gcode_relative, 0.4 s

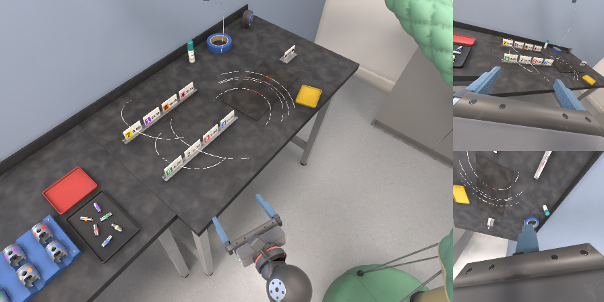R 859 -656 381, 3 -27 -96, 99 10 0, 0. L 690 -96 156, 56 -80 -21, -81 -59 7, 110. Camera 675 193 826, 9 -56 -82, -99 -14 -1

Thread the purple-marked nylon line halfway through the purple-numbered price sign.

T1 G91 G1 X28.1 Y17.3 Z-57.2 A0.1 B0.1 C3.5 S0.4
T2 G91 G1 X0.0 Y-0.1 Z0.0
